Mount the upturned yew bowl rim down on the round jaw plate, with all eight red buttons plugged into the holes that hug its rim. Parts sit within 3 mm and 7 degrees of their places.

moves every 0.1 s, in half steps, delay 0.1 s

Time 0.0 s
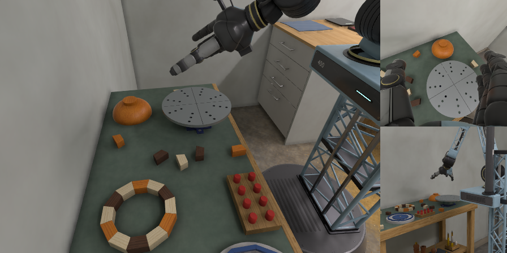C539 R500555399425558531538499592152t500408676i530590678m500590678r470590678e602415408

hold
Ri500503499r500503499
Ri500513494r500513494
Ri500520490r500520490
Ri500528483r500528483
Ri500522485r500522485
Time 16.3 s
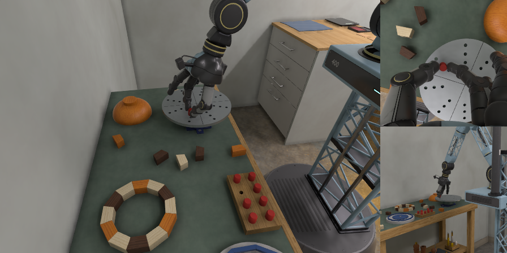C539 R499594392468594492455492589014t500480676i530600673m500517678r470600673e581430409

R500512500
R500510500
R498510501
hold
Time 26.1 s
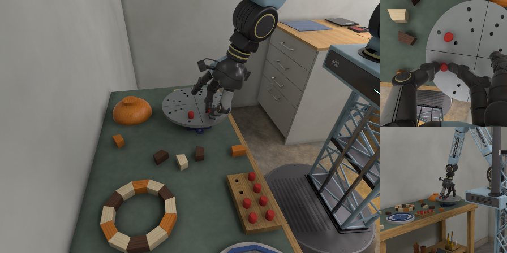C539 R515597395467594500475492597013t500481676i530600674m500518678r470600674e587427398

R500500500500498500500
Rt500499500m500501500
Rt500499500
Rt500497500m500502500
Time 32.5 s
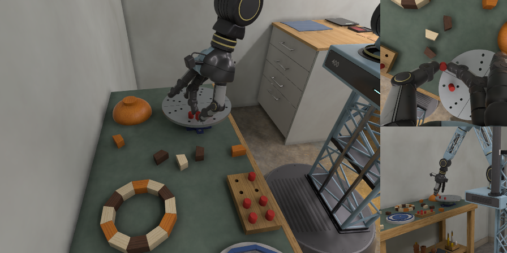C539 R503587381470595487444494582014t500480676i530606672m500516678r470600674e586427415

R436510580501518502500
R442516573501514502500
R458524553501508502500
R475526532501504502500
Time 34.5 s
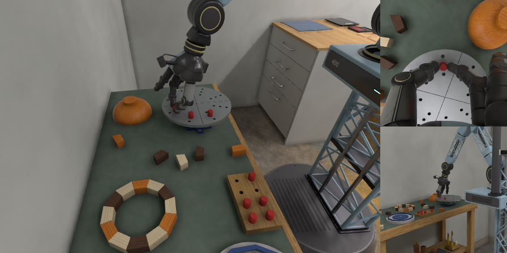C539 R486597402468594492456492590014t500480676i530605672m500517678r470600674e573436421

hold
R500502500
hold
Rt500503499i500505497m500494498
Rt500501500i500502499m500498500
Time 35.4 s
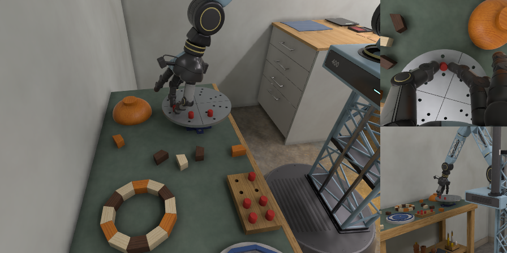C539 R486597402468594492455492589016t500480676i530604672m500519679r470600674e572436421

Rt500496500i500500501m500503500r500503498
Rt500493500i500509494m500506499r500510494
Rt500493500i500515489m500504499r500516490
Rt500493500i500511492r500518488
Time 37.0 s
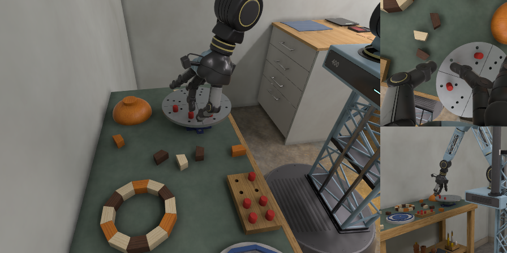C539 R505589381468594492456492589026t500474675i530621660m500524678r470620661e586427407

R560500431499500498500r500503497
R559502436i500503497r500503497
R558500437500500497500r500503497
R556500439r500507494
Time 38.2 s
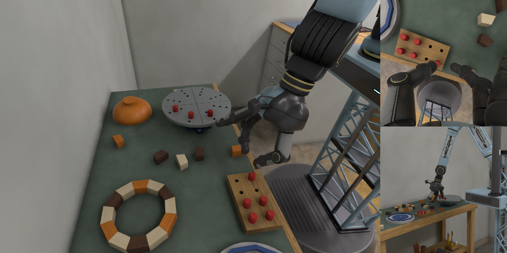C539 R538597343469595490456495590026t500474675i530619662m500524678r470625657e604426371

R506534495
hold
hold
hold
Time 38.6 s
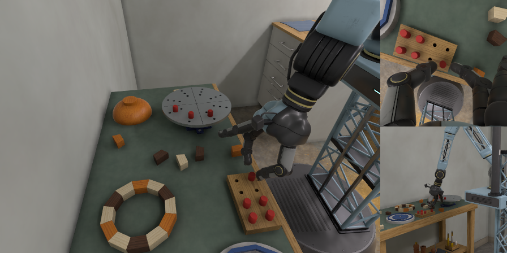C539 R539603341469595490456495590026t500474675i530619662m500524678r470625657e602430363

R500516500
R502530499
R502534499
R500526500m500499500
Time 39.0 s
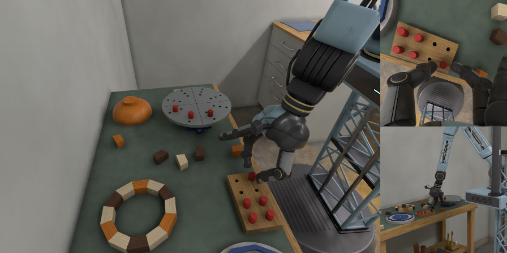C539 R540607341469595490456495590026t500474675i530619662m500524678r470625657e600432361

R501518502t500504500m500495500
hold
R500502500m500495500
Rt500504500m500495500
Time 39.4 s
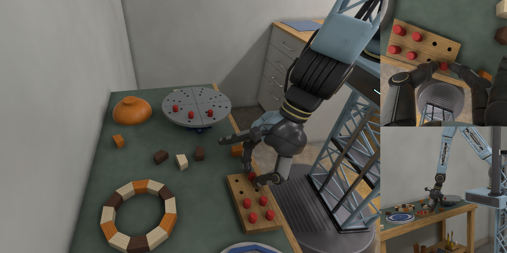C539 R540610341469595490456495590019t500477675i530619662m500520678r470625657e598435357

Rt500504500m500495500
Rm500499500
Rt500501499i500505495m500496498r500499501
Rt500503498i500502498m500491496r500494505
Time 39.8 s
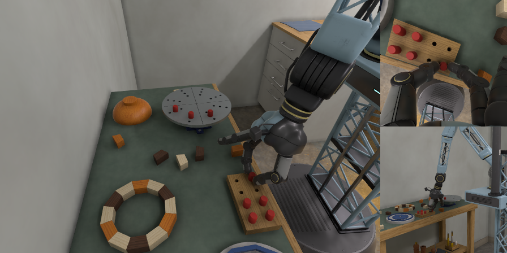C539 R540610341469595490456495590015t500480676i530619662m500518679r470625657e598435358

R500498500500498500500t500504498i500497502m500489496r500493506
R500490500i500494504m500491497r500492506
R500478500500502500500i500495504m500493498r500492506
R500458503i500498501r500492506
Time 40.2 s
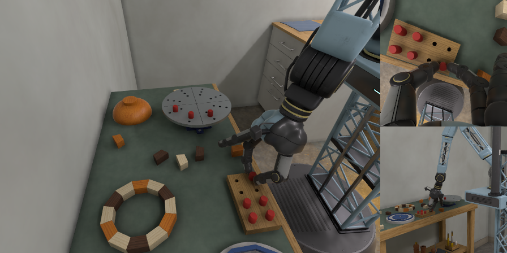C539 R539609341469595490455495589014t500479675i530610669m500516677r470617663e598434358

R499440508r500492505
R493424531500504500500r500492505
R488418553500508500500t500504499i500496502r500492505
R480432579502510499500i500494503m500494498r500492505
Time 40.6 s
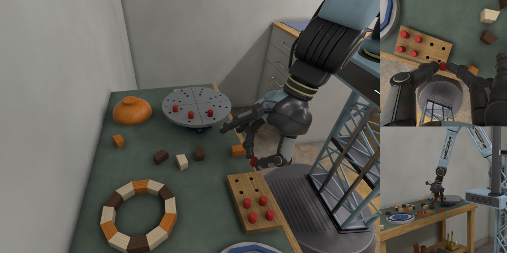C539 R539595345469595491458495591014t500479675i530609669m500516678r470607670e605427368

R475456598502510499500i500494503r500493504
R473480609503512500500i500494503
R473494612503514500500
R475498605503512500500
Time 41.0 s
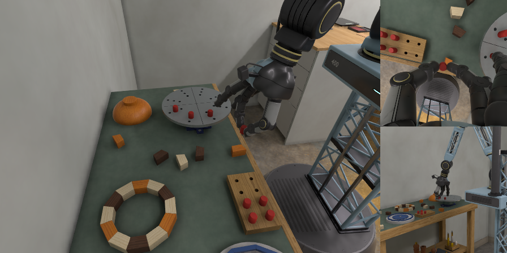C539 R534587365468595494465494594014t500479675i530602673m500516678r470600674e609420384

R476502602503512500500
R477502601501512502500
R477502601501510502500
R475504601503510500500
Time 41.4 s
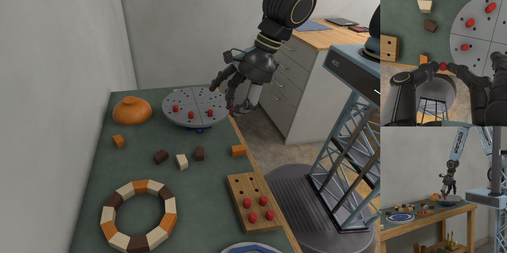C539 R530588387468595498473493596014t500479675i530600674m500516678r470599674e605419395

R476510597503510500500
R481518580
R487526558501504502500
R491524535
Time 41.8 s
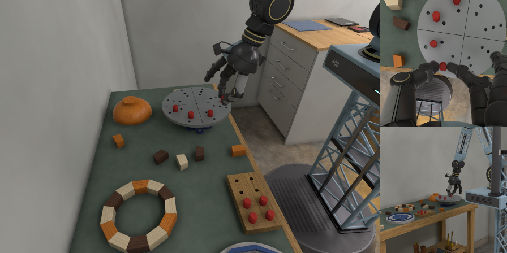C539 R525590405468595500478492597014t500479675i530600674m500516678r470599674e600420405

R497514512
R500504503
hold
hold
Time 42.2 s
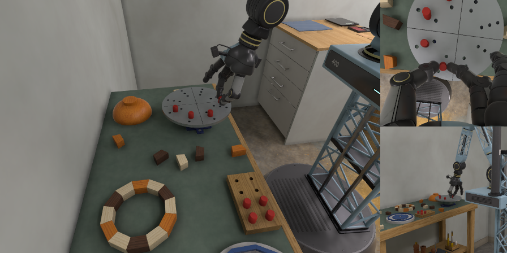C539 R525593408467594501479492597014t500479675i530600674m500516678r470599674e595422407

hold
R500504500
R499506498
R499508498
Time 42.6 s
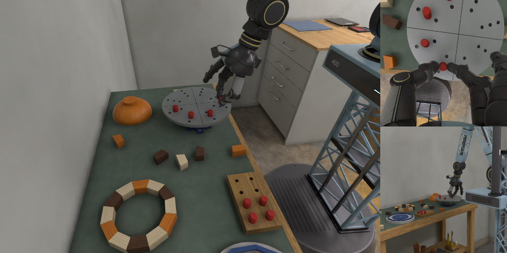C539 R525594408467594501479492597014t500479675i530600674m500516678r470599674e595422407

R500508500
R500508500
R500508500
R500510500
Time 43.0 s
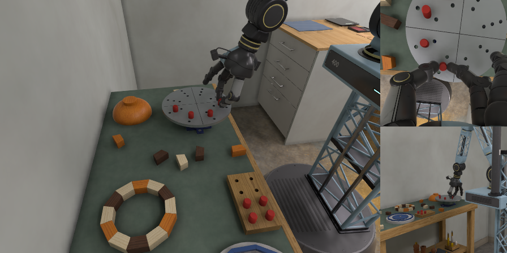C539 R525595408467594501479492597014t500479675i530600674m500516678r470599674e593423406

R500510500
R500510500
R500508500
hold
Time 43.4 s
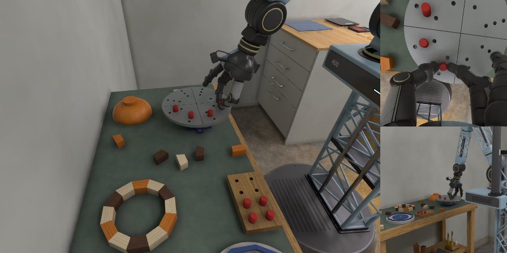C539 R525597408467594501479492597014t500479675i530600674m500516678r470599674e591424405

R500500500
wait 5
Rt500503499m500495498
R500500500499498498500t500501500m500498500
Rt500499500m500501500
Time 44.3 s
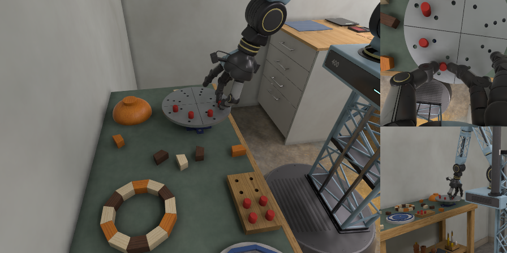C539 R525597408467594501479492597014t500479675i530600674m500517678r470599674e591424405

hold
Rt500499500
Rt500499500m500501500
Rt500497500m500503500
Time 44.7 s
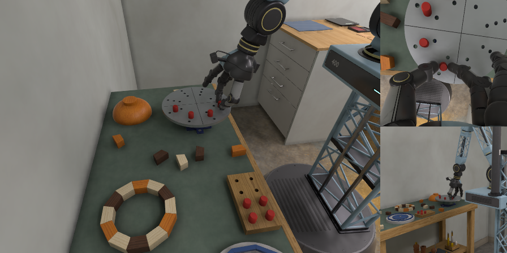C539 R525597408468595500478492597017t500478675i530600674m500518678r470599674e590424407

Rt500496500m500504500
Rt500496500m500503500
Rm500501500
Rt500497500
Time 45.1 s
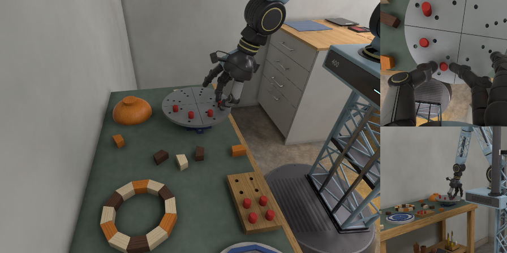C539 R525597408468595500478492597024t500475675i530600674m500522678r470599674e590424407

R500498500500502500500
R502484499
R503468490501498502500t500500501i500506497m500501500r500506497
R509462463500492500500t500501500i500514491r500515491
R516468432500486500500t500502500i500516490m500502500r500516490
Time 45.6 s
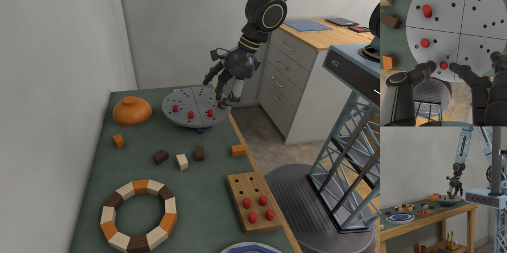C539 R525594407467595500478492597026t500473675i530601673m500522678r470600674e594423407

R518480410500480500500i500515489m500501500r500515489
R523490396499476498500t500501500i500511492r500512491
R523496393499472498500i500508494r500509493
R525500395499468498500
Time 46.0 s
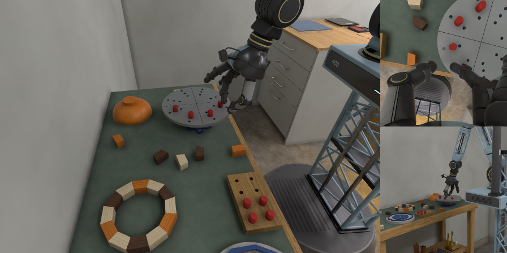C539 R528589390468595496466492594026t500474676i530620661m500523678r470619661e601420401

R523502393497466500500i500502498
R523502393497466500500
R523500393497466500500
R526500394499466498500i500503497
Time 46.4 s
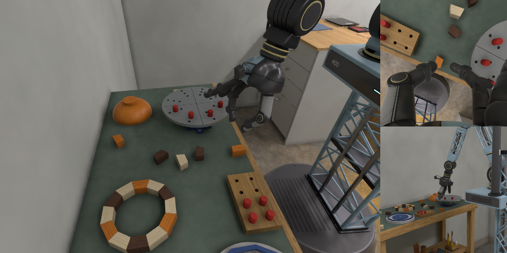C539 R533590368470595488445493583026t500474676i530623659m500523678r470624657e602420395

R525500395499466498500
R522502394496466498500i500504496
R522510394496468498500
R521520397497470500500
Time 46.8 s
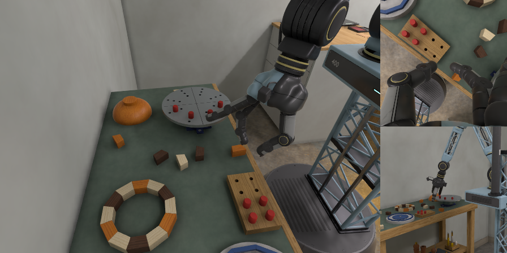C539 R538590345475595481426494567026t500474676i530622660m500523678r470624657e600422390

R521538410497474500500i500504496
R516550429497480500500
R508552461497488500500
R504544482499494498500
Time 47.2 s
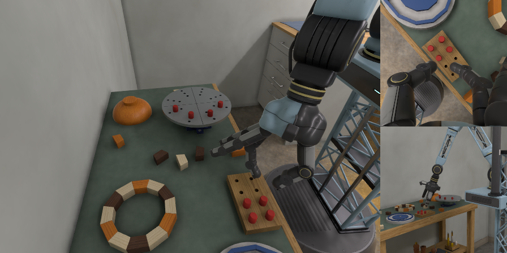C539 R542597326479595476415494552026t500474676i530622660m500523678r470624657e593428381

R502526496
hold
R500500503498500501500
hold
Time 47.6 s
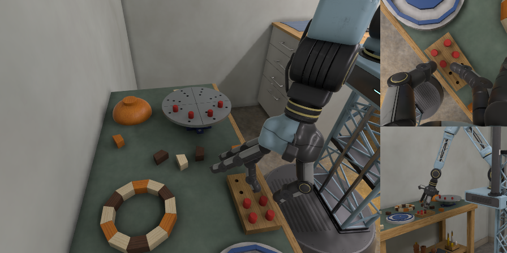C539 R542603324480595475414495550026t500474676i530622660m500523678r470624657e588432377

hold
R499514498
R499528498
R499534498
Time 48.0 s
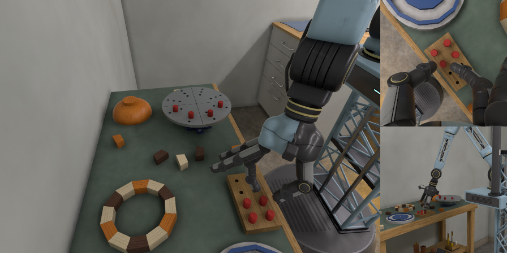C539 R542603324480595474414495550026t500474676i530622660m500523678r470624657e587432376

R500528500t500501500i500503497m500498500
R501518502t500504500m500495500
Rm500495500
Rt500504500m500495500
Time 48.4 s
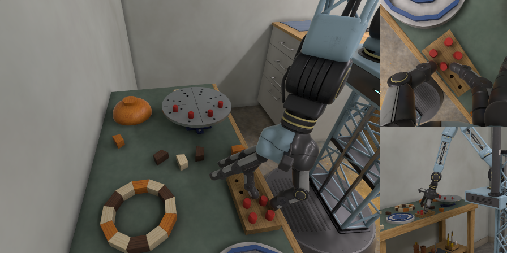C539 R542610324480595475414495550023t500475676i530621660m500522678r470624657e584436372

Rt500504500m500495500
Rt500504500m500495500
Rt500501500m500497499
Rt500503499i500502499m500493497r500498501
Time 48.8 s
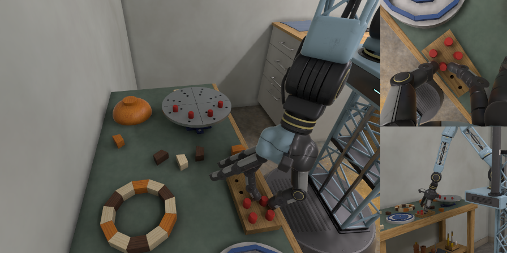C539 R542610324480595475414495550015t500479676i530621660m500517679r470624657e584436372

R500500500500498500500t500506497i500497503m500489495r500494505
Ri500493506m500490496r500493506
R500492500t500507498i500492506r500492506
R500480500500502500500t500506498i500492506m500491497r500492506
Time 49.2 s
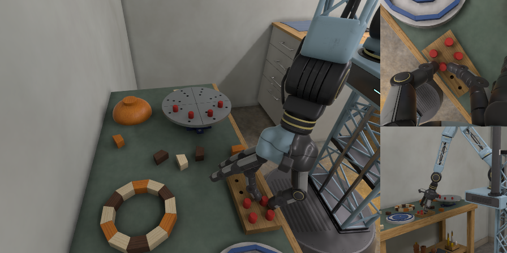C539 R542610324480595474413495549013t500479675i530619662m500516678r470620661e583436372

R500460503i500494504m500492497r500492506
R498444507500502500500t500505498r500492505
R486426521500506500500r500492505
R477420538500510500500e541456575
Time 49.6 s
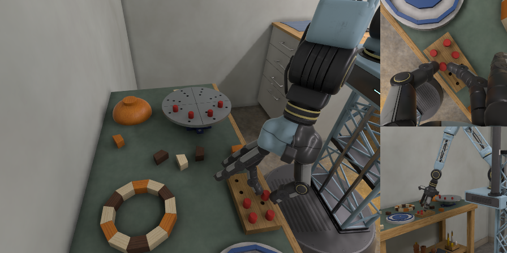C539 R542602324480595475414495550013t500479676i530606672m500516678r470610669e588431377

R461430561500514500500r500494503e528466582
R450452579502516499500t500505499e513478576
R442476588502518499500i500506496r500496502e499490564
R440490592501520502500m500493498r500497501e489496551
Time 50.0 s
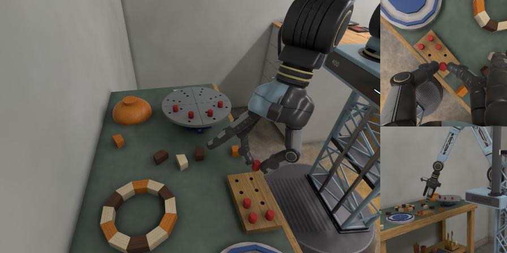C539 R535588336477595477419495558014t500479675i530604673m500516678r470602673e595424392

R440498592501520502500e488500543
R441500594501520502500
R440500592501522502500
R438498593501524502500
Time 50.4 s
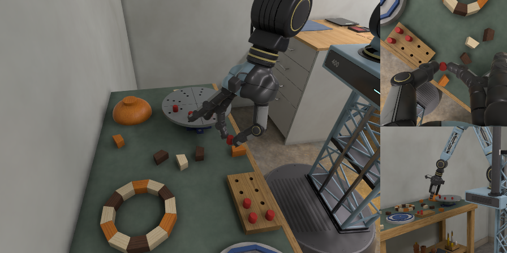C539 R523587355474595481428494569014t500480676i530607671m500516678r470599674e592424403

R440500595501524502500
R440500595503522500500
R440500592503522500500
R440498592501522502500
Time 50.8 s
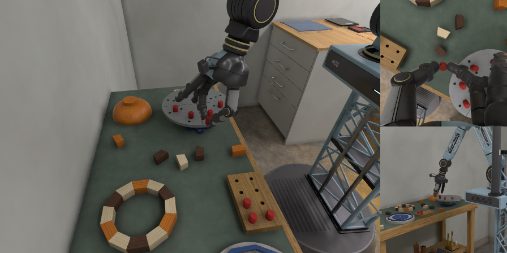C539 R510587375471595486440493580014t500480676i530607671m500516678r470599674e589425410

R441498594501520502500
R441500594501520502500
R438502593501520502500
R440504592501518502500e474518538
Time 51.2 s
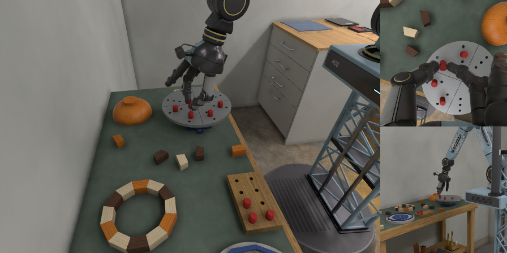C539 R498587394469595491453493588014t500480676i530607671m500516678r470599674e585427417

R445508589501514502500e471520538
R452514578501512502500e469522532
R463522554501508502500e470522521
R477526533501506502500e473520511
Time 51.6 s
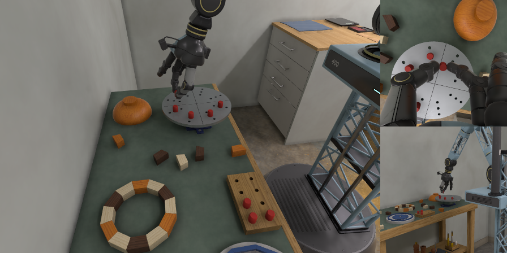C539 R487589413468595495463492592014t500480676i530607671m500516678r470599674e579432425

R491518515
R498506504
hold
hold
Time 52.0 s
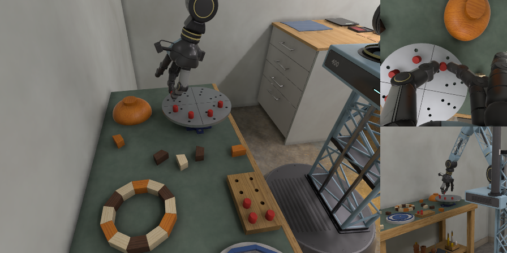C539 R484593417467594496465492593014t500480676i530607671m500516678r470599674e575434427

hold
R500504503
R500508503
R500510503
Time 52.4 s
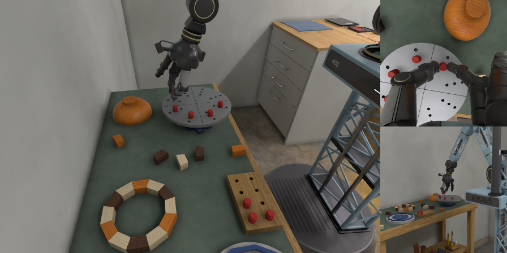C539 R484593418467594496465492593014t500480676i530607671m500516678r470599674e575434427

R500508500
R500506500
R500508500
R500510500
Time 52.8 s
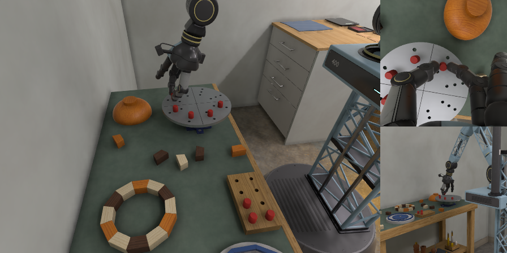C539 R484595418467594496465492593014t500480676i530607671m500516678r470599674e574435427

R500510500
R500508500
R500508500
hold
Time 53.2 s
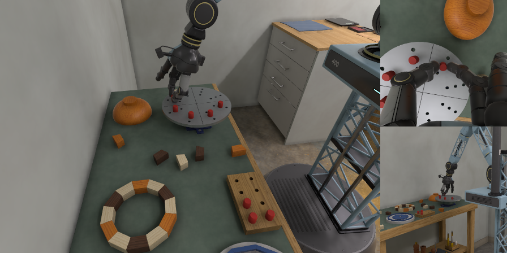C539 R484597418467594496465492593014t500480676i530607671m500516678r470599674e573436427

hold
hold
hold
hold
hold
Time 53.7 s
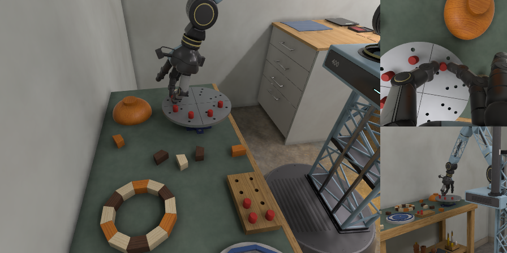C539 R484597418467594496465492593014t500480676i530607671m500517678r470599674e572437426

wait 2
R500500500500498500500t500504499i500503498m500494498r500501500
Rt500501499i500501499m500498499r500501500
R500500500500498500500t500499500i500501500m500501500r500499500
Rr500499500
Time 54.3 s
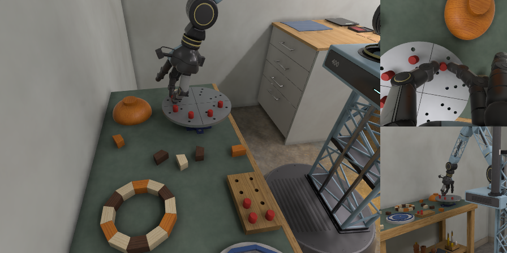C539 R484597418467594496464492593015t500479676i530606671m500517678r470600674e572437427

Rt500499500i500501499m500501500
Rt500498500
Rt500496500i500498502m500503500
Rt500494500i500505497m500505500r500509496
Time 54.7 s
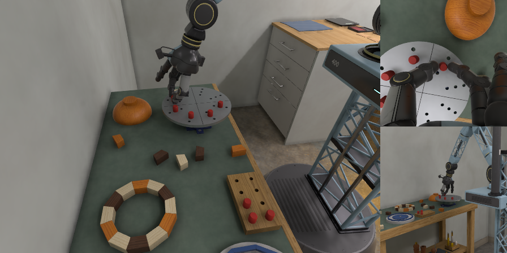C539 R484597418467594496464492593018t500478676i530607671m500519679r470599674e572437427

Rt500494500i500512492r500514492
Rt500494500r500516490
Rm500501499r500515489
R500500500500502500500i500505496r500512491
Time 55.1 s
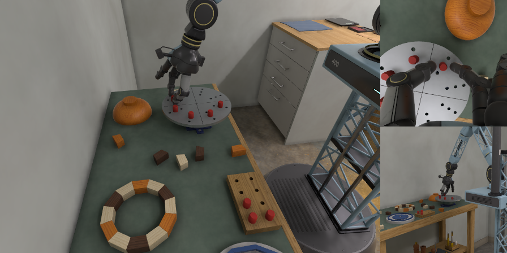C539 R484597418467594496464492593028t500472676i530616665m500523679r470613666e572437427

R502486499i500505496r500508493
R504470495500500500500i500505496r500505496
R518462474500496500500t500502500i500505495
R532468447t500504500i500504496
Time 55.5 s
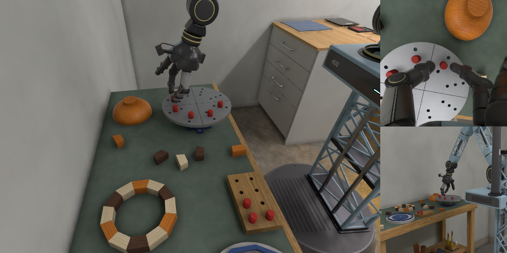C539 R484593417467594496464492593030t500470676i530621661m500523678r470624657e574435427

R545480422500496500500i500504496
R553488408500494500500i500503497
R557494407499494498500
R559498406499494498500
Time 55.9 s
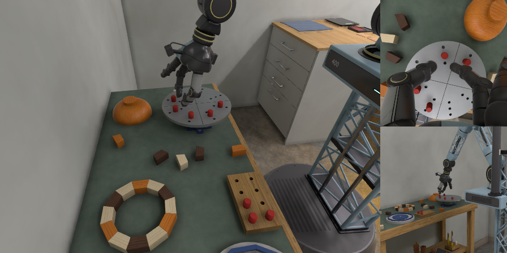C539 R494589401467594494461492592026t500474676i530619662m500523678r470625657e581430417

R558500405499492498500i500503497
R558502405499492498500i500503497
R556500409499492498500i500503497
R557500407499492498500i500503497
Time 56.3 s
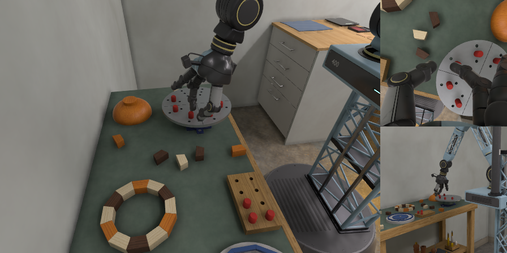C539 R505589381468594492456493590026t500474676i530617664m500523678r470625657e587426404

R556500406499492498500i500504496
R558500405499492498500
R556500406500492500500i500506495
R557500407500492500500
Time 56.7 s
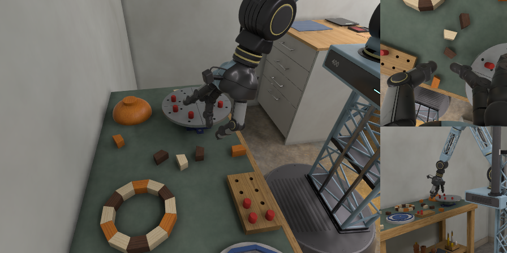C539 R517589361469595490452494587026t500474676i530615665m500523678r470625657e593425392

R557502407499492498500
R556500409499492498500i500505496
R552500411499492498500i500505496
R554500410499494498500i500505496e531502455
